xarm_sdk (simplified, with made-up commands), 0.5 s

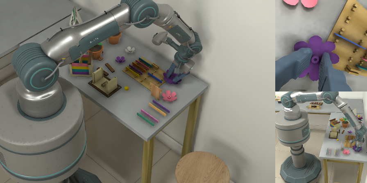R 669 40 669, -11 31 -94, -34 88 33, 19. Camera -303 -1030 2058, 41 56 -72, 82 -57 3
arm.set_servo_cartesian([668.6, 39.7, 668.8, 160.7, 0.6, -158.9])
arm.set_gripper_position(179)

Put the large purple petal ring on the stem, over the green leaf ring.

arm.set_servo_cartesian([673.1, 27.2, 665.9, 160.8, 0.7, -158.9])
